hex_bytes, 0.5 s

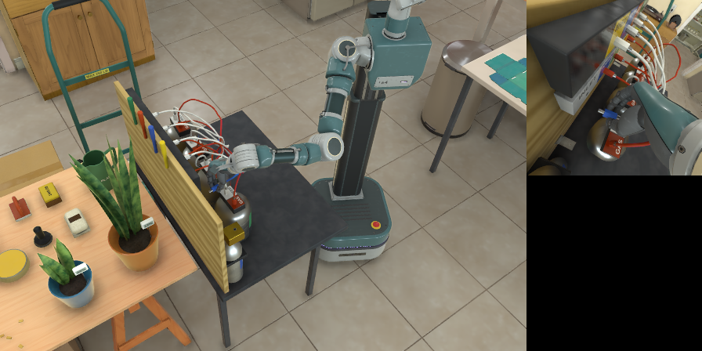R -148 1347 1068, -16 97 -18, -60 5 80, 11, tips 15 33 124, 24 59 125, 7 60 125, -10 43 56, -22 42 51. Base. Camera 2334, 1 77 64, 100 -1 0

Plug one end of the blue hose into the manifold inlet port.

7E388574E8EA9269B3FFF800800800800800800800800800800800800800800800800800800
